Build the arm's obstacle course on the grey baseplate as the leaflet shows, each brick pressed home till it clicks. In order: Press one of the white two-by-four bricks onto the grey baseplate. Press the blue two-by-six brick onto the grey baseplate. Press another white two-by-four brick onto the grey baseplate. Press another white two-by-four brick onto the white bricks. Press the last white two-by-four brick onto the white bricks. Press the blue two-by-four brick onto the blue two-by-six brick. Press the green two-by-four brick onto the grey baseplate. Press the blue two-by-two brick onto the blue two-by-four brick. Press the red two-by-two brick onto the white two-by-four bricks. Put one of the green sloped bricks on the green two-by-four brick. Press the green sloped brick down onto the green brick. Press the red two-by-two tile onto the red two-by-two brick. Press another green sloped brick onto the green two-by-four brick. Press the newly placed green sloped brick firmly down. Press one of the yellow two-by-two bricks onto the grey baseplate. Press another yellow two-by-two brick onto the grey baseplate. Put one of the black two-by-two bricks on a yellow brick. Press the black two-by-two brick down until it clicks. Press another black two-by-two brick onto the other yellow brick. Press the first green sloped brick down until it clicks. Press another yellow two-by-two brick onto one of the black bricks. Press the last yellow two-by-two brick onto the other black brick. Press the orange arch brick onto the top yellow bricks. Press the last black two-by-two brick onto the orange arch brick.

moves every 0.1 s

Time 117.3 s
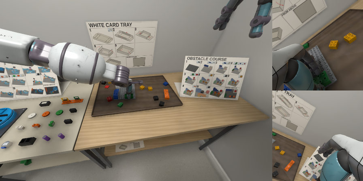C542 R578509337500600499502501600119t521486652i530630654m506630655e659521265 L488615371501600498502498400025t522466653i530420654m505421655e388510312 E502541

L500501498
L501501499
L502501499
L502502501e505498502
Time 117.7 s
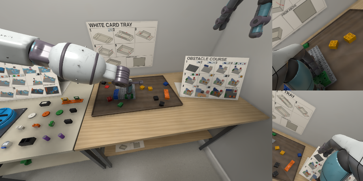C542 R578509337500600499502501600119t521486652i530630654m506630655e660521264 L489615371501600498502498400025t522466653i530420654m505421655e388510312 E502541

L502502502
L500502502
L499503502
L499507501
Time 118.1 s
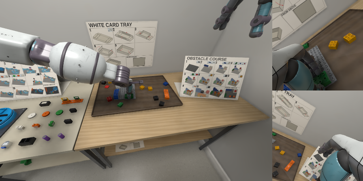C542 R578509337500600499502501600119t521486652i530630654m506630655e659520265 L489615371501600498502498400025t522467653i530420654m505421654e389509312 E502541

L499512500
L499516500
L499518500
L499516500
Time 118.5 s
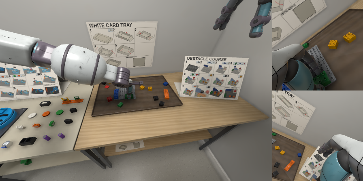C542 R578509337500600499502501600119t521486652i530630654m506630655e659521265 L489616372502600499502499400025t522467653i530421654m505422654e389511313 E502541

L499515500
L499509500
L499502499e499497499
L499502499e502497500
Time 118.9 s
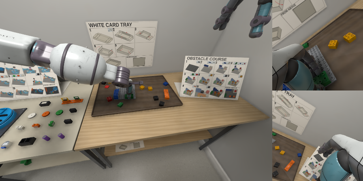C542 R578509337500600499502501600119t521486652i530630654m506630655e659521264 L489616371501600498502498400025t522467653i530421654m505421654e389510312 E502541

L499502500
hold
hold
L500501500t502479494i500512496m501508497
Lt500493498i500504499m500503499
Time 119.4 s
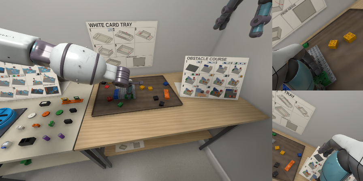C542 R578509337500600499502501600119t521486652i530630654m506630655e659520265 L489616371501600498502498400025t522467653i530421654m505421654e389510312 E502541

Lt500501500i500499500m499500500
Lm500499500
L500500500i500499500m500499500
Lt500501500i500499500m500499500
L500499500t500502500i500497500m500497500
L500496500t500506500i500493500m500491500
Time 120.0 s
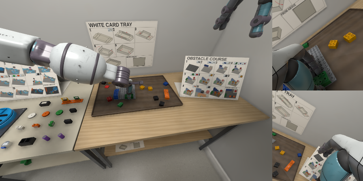C542 R578509337500600499502501600119t521486652i530630654m506630655e659520264 L489615371501600498502498400033t522470654i530417654m505418655e389510312 E502541

L500489500i500493500
L503483501500501500500t500503500
L513477506500505500500e508486500
L525476512500508500500t500499500e515484504
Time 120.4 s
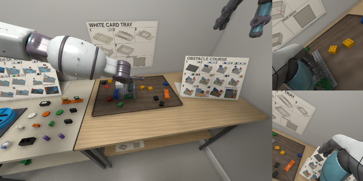C542 R578509337500600499502501600119t521486652i530630654m506630655e660521265 L493608373501600498497498400044t522475654i530411654m505410655e390506311 E502541

L535482518501511500500m501500500e524491510
L541490521501513500500e530497514
L544497523500514500500e533501516
L545498523500514500500e534504516
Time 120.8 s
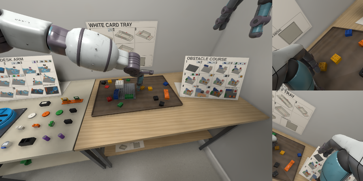C542 R578509337500600499502501600119t521486652i530630654m506630655e659521264 L510604382500600498479498402043t522474654i530411654m506410655e402503317 E502541

L544500522501514500500e533507515
L544500522501514499500e533508514
L544500523501514499500e534508513
L544500523501515499500e534510512
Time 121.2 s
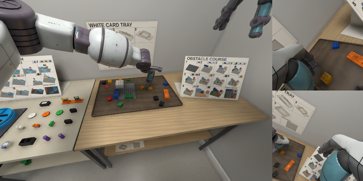C542 R578509337500600499502501600119t521486652i530630654m506630655e659521265 L529604391499600498459498409043t522474654i530411654m506410655e417506323 E502541

L544501523501515499500e535514512
L544501523501514499500e535517511
L545500523502514499500e536519510
L544502522501514499500e537522509
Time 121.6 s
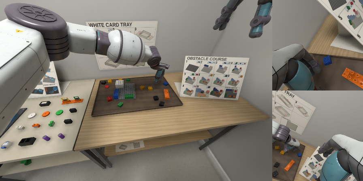C542 R578509337500600499502501600119t521486652i530630654m506630655e659521264 L548604401499600499440499420043t522474654i530411654m506410655e433513328 E502541

L544501523501514499500
L542505522501513499500
L536512519501512499500
L528516515501509499500
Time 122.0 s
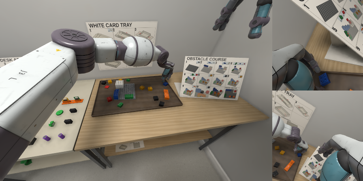C542 R578510337500600499502501600119t521486652i530630654m506630655e659521264 L564607409500600499426499433043t522474654i530411654m506410655e449526331 E502541

L517518509502505500500
L507516504502502500500e509511500
L501509502501501499500e502503500
Le500500500
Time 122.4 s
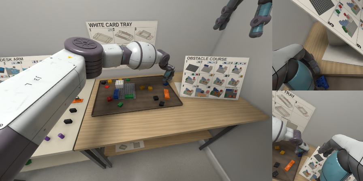C542 R578509337500600499502501600119t521486652i530630654m506630655e659521264 L567612411500600500424500435043t522474654i530411654m506410655e455532331 E502541

hold
hold
hold
hold
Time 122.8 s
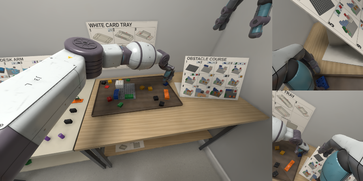C542 R578509337500600499502501600119t521486652i530630654m506630655e659521264 L567612411500600500424500435043t522474654i530411654m506410655e455532331 E502541

L500506499t500498500m500501500
L501512498t500499500i500501500
L501513498
L500509499
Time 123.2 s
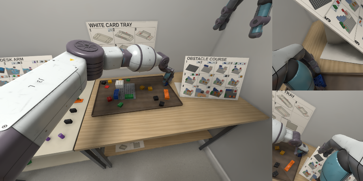C542 R578509337500600499502501600119t521486652i530630654m506630655e660521264 L568616411500600500424500435041t522473654i530411654m506411655e456534331 E502541

L497504498
L495501496
L493500495
L492500494
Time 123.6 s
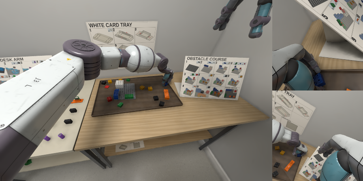C542 R578509337500600499502501600119t521486652i530630654m506630655e660521264 L566617409500600500424500435041t522473654i530412654m506411655e453534332 E502541

L492500493500499500500
L493500493
L493500494
L494500496
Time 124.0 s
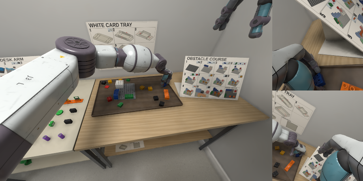C542 R578509337500600499502501600119t521486652i530630654m506630655e659521264 L562617406500600501424501434041t522473654i530412654m506411655e448531331 E502541

L499501499
L503501502
L503503502
L501504501
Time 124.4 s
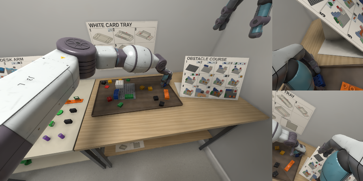C542 R578509337500600499502501600119t521486652i530630654m506630655e659521264 L563618407500600500424500435041t522473654i530412654m506411655e449532331 E502541

L500503500
L500501500
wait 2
Lt499498500i500501500m500502500
Lt499494500i500504500m500505500
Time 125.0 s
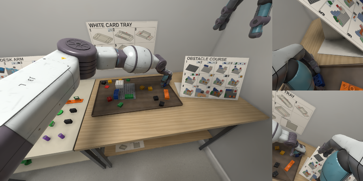C542 R578509337500600499502501600119t521486652i530630654m506630655e659521264 L563618407500600500424500435040t522472653i530412654m506412655e449533332 E502541

Lm500505500
Lt500495500i500504500m500505500
Lt500495500i500504500m500505500
Lt500500499m500502500
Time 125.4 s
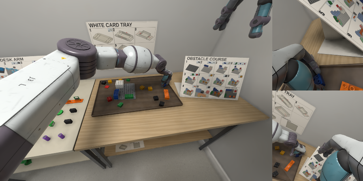C542 R578509337500600499502501600119t521486652i530630654m506630655e659521264 L563618407500600500424500435029t521467654i530416654m506417655e449533332 E502541

Lt500498499i501500500
Lt501488497i500505498m500504498
Lt502478494i500511497m500507497
Lt503472491i499516495m500510496
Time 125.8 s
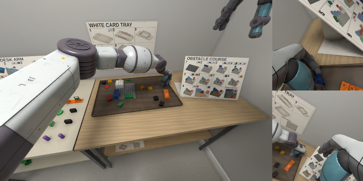C542 R578509337500600499502501600119t521486652i530630654m506630655e659521264 L563618407500600500424500435027t522465653i530417654m506418655e449533331 E502541

L500498500t502474492
L500490500e501491500
L499479499
L494464497500499500500
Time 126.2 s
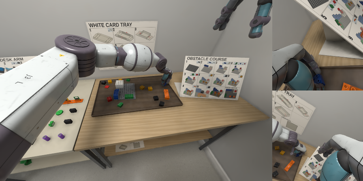C542 R578509337500600499502501600119t521486652i530630654m506630655e659521264 L563615407500600500424500435026t522464653i529418654m506418654e448529331 E502541

L487455494500497500500e483468497
L474455491500493500500
L462464486499490500500
L453479482499487500500e458465489
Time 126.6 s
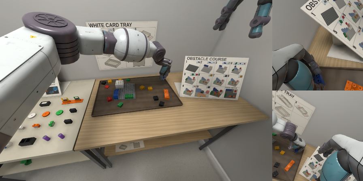C542 R578509337500600499502501600119t521486652i530630654m506630655e659521264 L553597403500600501431501428026t522464653i529418654m506418654e436515329 E502541

L449491481499486501500e457468486
L448498480499486501500e456476485
L448500480499486500500e458481485
L447501480499486500500e458486484
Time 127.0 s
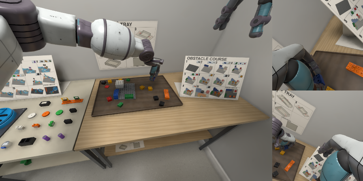C542 R578509337500600499502501600119t521486652i530630654m506630655e659521264 L531594394501600501447501415026t522464653i529418654m506418654e418503322 E502541

L447500480499486501500e459488483
L447501480499486501500e460491482
L448500480499486501500e461493481
L447502480499485501500e462495480
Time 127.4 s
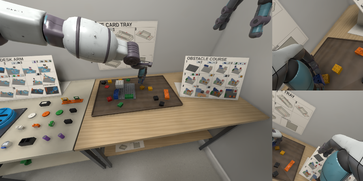C542 R578509337500600499502501600119t521486652i530630654m506630655e659521264 L509594385501600501466501406026t522464653i529418654m506418654e400499314 E502541

L448501480499485501500
L448501480499486501500e456512479
L447501480499486501500
L446503481499486501500
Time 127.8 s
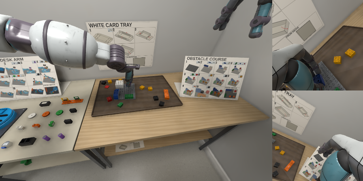C542 R578509337500600499502501600119t521486652i530630654m506630655e660521264 L486594377501600501487501401026t522464653i529418654m506418654e381503305 E502541

L449506481499486501500e465506475
L456511483499488501500e472508479
L465516486499490501500e480509485
L478520492499494501500e489509493
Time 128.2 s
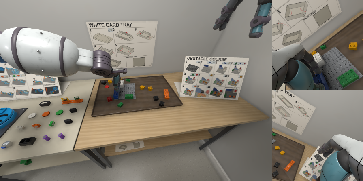C542 R578509337500600499502501600119t521486652i530630654m506630655e660521264 L469597370501600500503500400026t521464653i529418654m506418654e368506295 E502541

L491519497500497501500e496509500
L498512500e501505503
L500505500
hold
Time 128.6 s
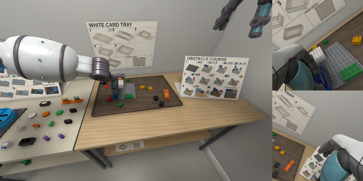C542 R578509337500600499502501600119t521486652i530630654m506630655e659521264 L465603369500600500507500400026t522464653i529418654m506418654e368509295 E502541

hold
L500504500501504501500t501475492
L501508500502506501500
L501509500502505501500
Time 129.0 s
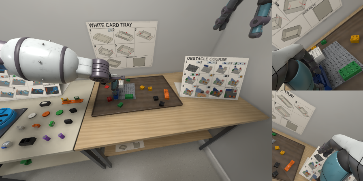C542 R578509337500600499502501600119t521486652i530630654m506630655e659521264 L465605369499600502502502400026t521464653i529418654m506418654e367510295 E502541

L501506500501502500500
L499504500
L498502500
hold
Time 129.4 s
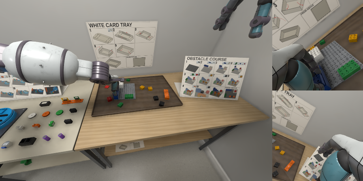C542 R578509337500600499502501600119t521486652i530630654m506630655e659521265 L465606369499600503501503400026t521464653i529418654m506418654e367511295 E502541

L500502499
L501502498
L502502499
L502502501
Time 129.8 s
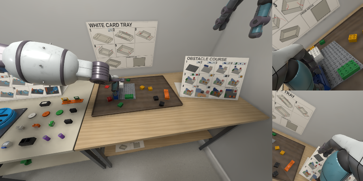C542 R578509337500600499502501600119t521486652i530630654m506630655e660521264 L466606368499600503501503400026t520464653i529418654m506418654e367511295 E502541

L501503502
L500502502
L498503502
L498506501
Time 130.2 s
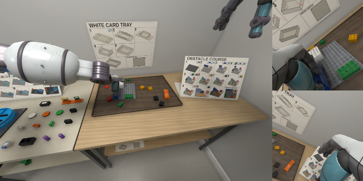C542 R578509337500600499502501600119t521486652i530630654m506630655e659521265 L466606369499600503501503400025t521464653i529418654m506418654e367511296 E502541

L499510499e502502502
L499513499
L499513499
L499513499t503475492
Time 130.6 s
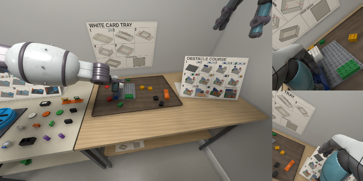C542 R578509337500600499502501600119t521486652i530630654m506630655e659521265 L466607369499600503501503400025t521464653i529418654m506418654e367511296 E502541

L499512500
L499507500
L499503499
L499503499
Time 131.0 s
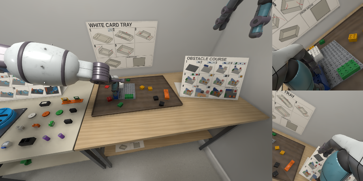C542 R578509337500600499502501600119t521486652i530630654m506630655e659521264 L466607369499600503501503400025t521464653i529418654m506418654e367511296 E502541

hold
hold
hold
L500501500t502481495i500512497m500507498
L500500500t501494498i500504499m500502499
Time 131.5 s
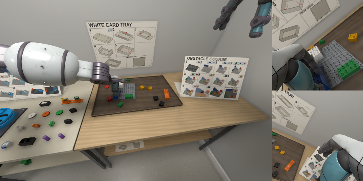C542 R578509337500600499502501600119t521486652i530630654m506630655e659521265 L466607369499600503501503400026t521464653i529417654m506418654e367511296 E502541

Lt500501500i500499500m500499500
hold
Li500499500
Lt500501500m500499500
L500499500t500503500i500498500m500497500
L500497500t500507500i500494500m500494500
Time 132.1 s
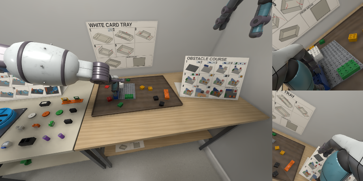C542 R578509337500600499502501600119t521486652i530630654m506630655e659520264 L466607369499600503501503400032t521467653i529415654m506415654e367511296 E502541

L500491500i500493500
L500487500i500496500e500491497
L500485500i500500501
L500487500i500502500e496498496
